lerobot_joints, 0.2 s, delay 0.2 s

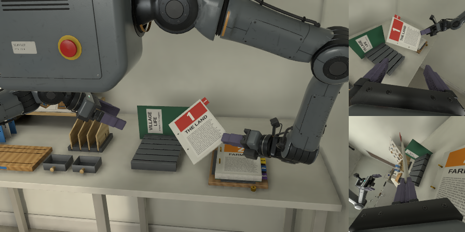R joints 4 76 -76 89 39 56 -75, 302 -344 141, 46 88 -12, 53 -38 -76, 4. L joints -38 18 -22 144 -40 -44 -171, 223 -16 238, 39 -73 -56, -88 -47 0, 94. Torso joints 525. Base. Camera -711 -369 673, 90 17 -41, 17 -98 -4
{"right_j1.pos": 3.5, "right_j2.pos": 76.2, "right_j3.pos": -75.7, "right_j4.pos": 89.0, "right_j5.pos": 38.6, "right_j6.pos": 55.7, "right_j7.pos": -75.4, "right_grip.pos": 4, "left_j1.pos": -37.7, "left_j2.pos": 18.2, "left_j3.pos": -22.0, "left_j4.pos": 143.6, "left_j5.pos": -39.5, "left_j6.pos": -44.1, "left_j7.pos": -170.6, "left_grip.pos": 100, "t1.pos": 525.4, "forward.pos": 0.0, "left.pos": 0.0, "turn_left.pos": 0.0}

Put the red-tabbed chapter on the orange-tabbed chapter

{"right_j1.pos": -10.1, "right_j2.pos": 70.5, "right_j3.pos": -66.7, "right_j4.pos": 80.7, "right_j5.pos": 56.3, "right_j6.pos": 55.6, "right_j7.pos": -51.1, "right_grip.pos": 0, "left_j1.pos": -37.7, "left_j2.pos": 18.1, "left_j3.pos": -22.0, "left_j4.pos": 143.5, "left_j5.pos": -39.4, "left_j6.pos": -44.1, "left_j7.pos": -170.7, "left_grip.pos": 100, "t1.pos": 525.4, "forward.pos": 0.0, "left.pos": 0.2, "turn_left.pos": 0.0}
